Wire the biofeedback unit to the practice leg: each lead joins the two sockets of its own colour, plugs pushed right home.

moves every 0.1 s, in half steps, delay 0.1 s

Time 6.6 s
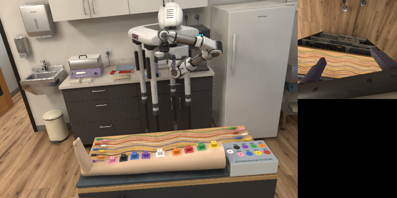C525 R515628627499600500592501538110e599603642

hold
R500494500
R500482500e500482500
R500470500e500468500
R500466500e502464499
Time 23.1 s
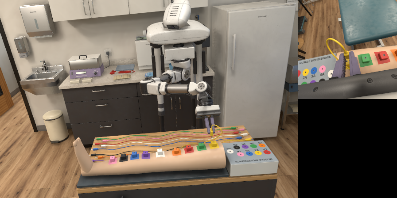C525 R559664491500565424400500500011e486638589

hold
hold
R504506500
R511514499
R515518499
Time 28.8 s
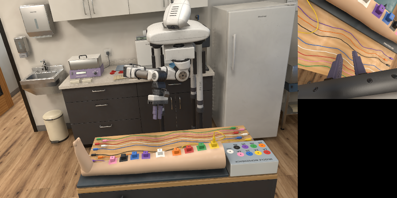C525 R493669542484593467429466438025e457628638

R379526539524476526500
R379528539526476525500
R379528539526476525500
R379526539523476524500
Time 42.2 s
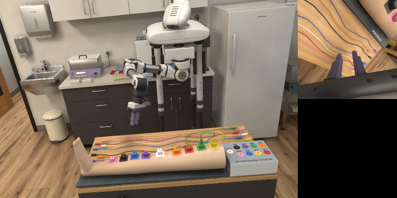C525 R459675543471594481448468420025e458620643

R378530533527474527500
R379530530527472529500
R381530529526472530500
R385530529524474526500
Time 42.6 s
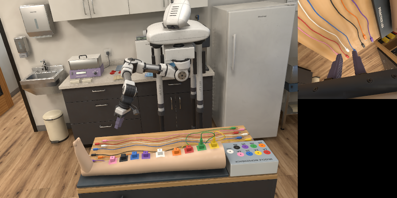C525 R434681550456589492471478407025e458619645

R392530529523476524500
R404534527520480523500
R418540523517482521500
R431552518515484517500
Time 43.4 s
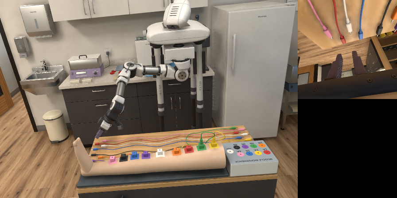C525 R401700560435576500498498400025e456626645

R489536505
R496518502
hold
hold
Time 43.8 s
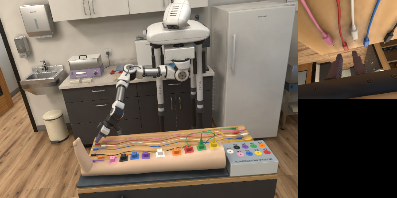C525 R399707561433575500500500400025e455631644

hold
R498510501500498500500
R496518502
R496522502
R499520498
R502518499
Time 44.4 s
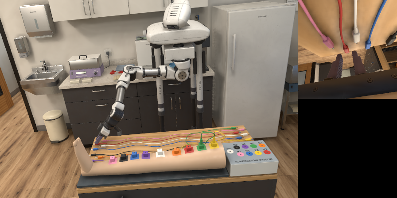C525 R398710561433575499501500400025e455632644

R500516500
hold
R500504500
hold
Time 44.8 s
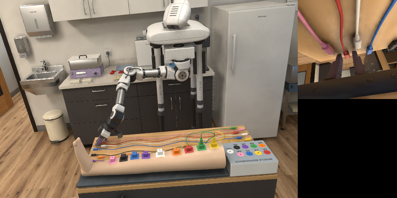C525 R398713561433575499501500400025e455634643

R500500500500500500475
hold
hold
hold
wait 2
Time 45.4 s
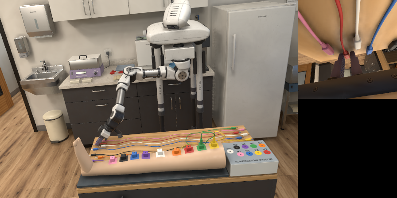C525 R399713561433575499501500400012e455634643

hold
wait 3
R500478500496504495500
R503452501490510489500
R511422499483518484500e501472529
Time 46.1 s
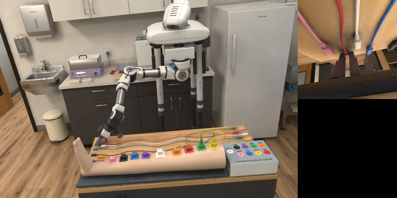C525 R399712561434575499500499400011e455633643

R527406496479522479500
R553402490477524476500
R577406485476524474500
R594414483476524474500
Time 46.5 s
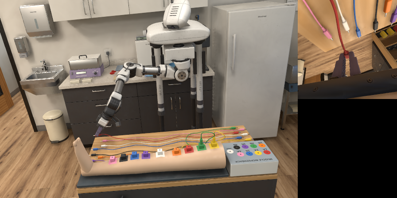C525 R404694560445583497485486402011e455626649

R602420481477524476500
R605422482477524476500
R606426479477522476500
R607430477477524476500
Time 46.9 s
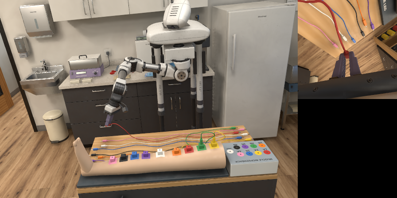C525 R424677556459590489465474410011e457619653

R608438471476524474500
R611446463476524474500
R615452457475524472500
R616462450475526472500
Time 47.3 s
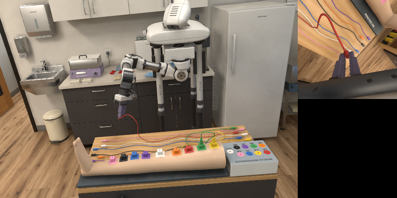C525 R447664550472594479446467423011e458614653

R614470446475526472500
R613480440476526474500
R612488438475526472500
R611496435473526473500
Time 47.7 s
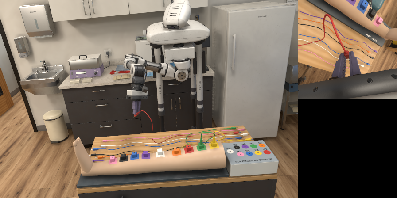C525 R470657539485593466427466441011e459614647

R609500431474524475500
R610502429474524475500
R610504429476526474500e511516437
R608504429476526474500
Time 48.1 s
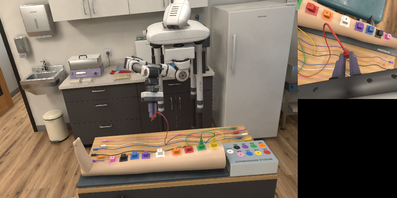C525 R493657525494587451412472461011e461615637

R608504429474524475500
R608504429474524475500
R604506427474526475500
R588516421477524476500
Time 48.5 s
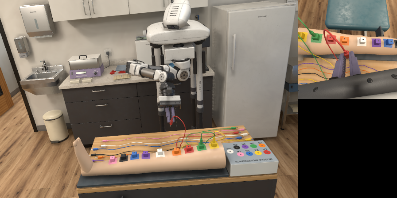C525 R516658510500578437403484481011e465618622

R564526417478522477500
R533538426483518484500
R509544442488512490500
R498542468495506494500
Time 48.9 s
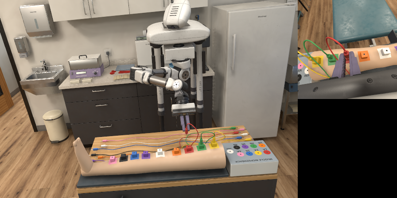C525 R530663494500567426400498497011e471624607

R496534487
R496520497
hold
hold
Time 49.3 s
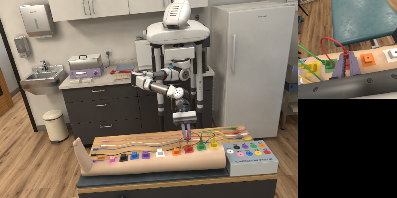C525 R530670490501565424400500500011e472630604

hold
hold
R504506503498500501500
R507512505497500499500
R507518505497500499500
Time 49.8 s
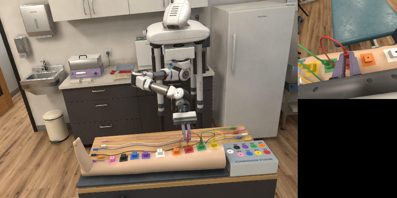C525 R531671490500565424400500500011e472630604

R502520504
R500522500
R499522498502500499500
R499516498
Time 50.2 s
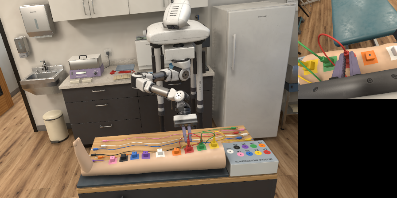C525 R531674491501564423400500499011e471633604

R499510498
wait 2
R498518496503502501500
R498532496505502502500
R499540494507500501500
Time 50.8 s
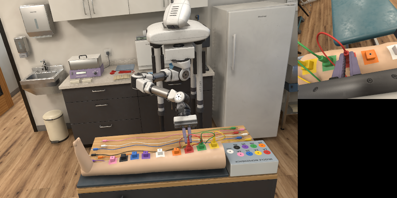C525 R531675491501565424400501499011e472634604

R499542494
R499542494
R497540495
R498526496506502499500
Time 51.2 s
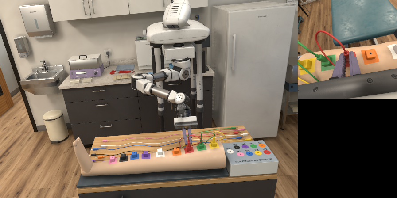C525 R531677491500564423400500499011e472635604

R497510499504502498500
R497502499502500499500
R498496501500500500500
hold
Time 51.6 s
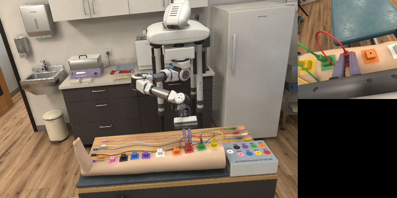C525 R531677491500564423400500500011e471635604

hold
R498498501500500500514
hold
hold
hold
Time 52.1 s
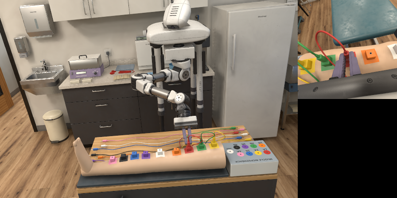C525 R531677491501564423400500499013e471635604

R500500500
R501498502
R501486515
R500468536
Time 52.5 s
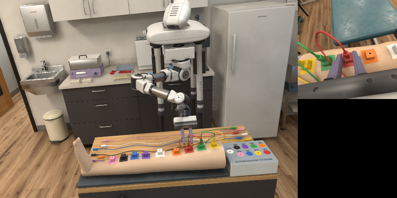C525 R531677491501564423400500499025e471635604

R493450559502498504500e477456545
R481442579508494507500
R459446594517484516500
R435460599526474525500
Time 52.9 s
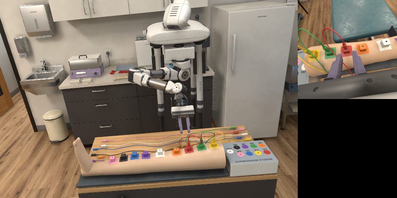C525 R528666504500567426400497497025e467627612

R408482585531468532500
R389500563535464536500
R377516540538462537500
R373526522539462539500
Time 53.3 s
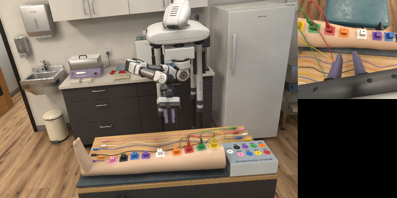C525 R509663520498582442407477472025e462616630

R372536511538462537500
R372538507536462538500
R371538505536464538500
R371536505536464538500
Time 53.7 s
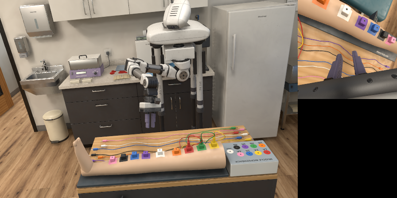C525 R482670523487592464426467442025e462616631

R370536503536464538500
R372538502536464538500
R372538502535464539500
R373538504535464539500
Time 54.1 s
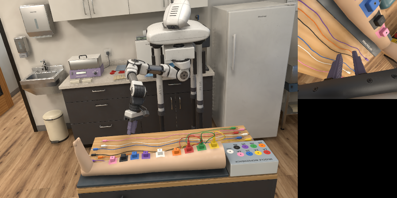C525 R456677524469594484452470418025e464616624

R373536504534464537500
R377538504533466535500
R390542503529470532500
R408546503525474528500
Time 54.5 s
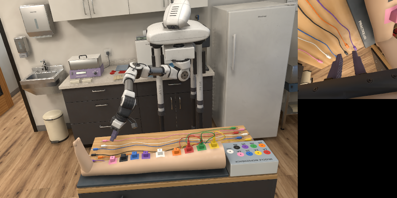C525 R433683525451587495477481405025e466620618

R424556504520478523500
R436566505517480521500
R449572505512484516500
R462570505508490512500
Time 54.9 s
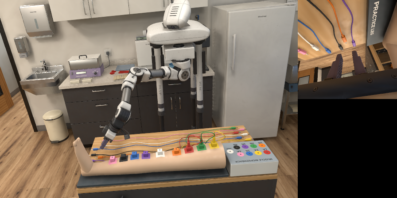C525 R415696526437577500496496400025e467627613

R478556504505494506500
R486540503503496505500
R496520500501498502500
hold
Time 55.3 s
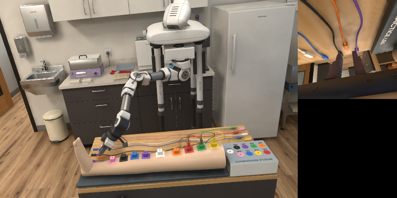C525 R410706527433575500500500400025e467634611

R500500500
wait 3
R497508499
R497516499
R497522499
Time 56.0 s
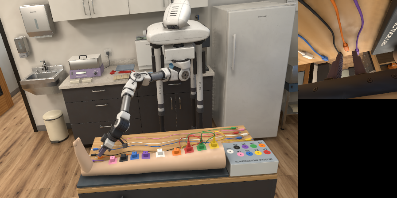C525 R410707527433574500500500400025e467635611

R499520498
R500518500
R500514500
R500508500
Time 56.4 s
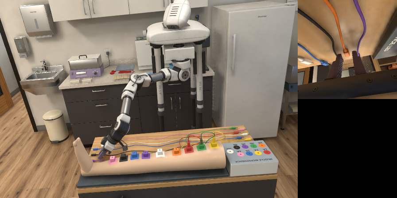C525 R409711527433574500500500400025e467637610

hold
hold
R500500500500500500475
hold
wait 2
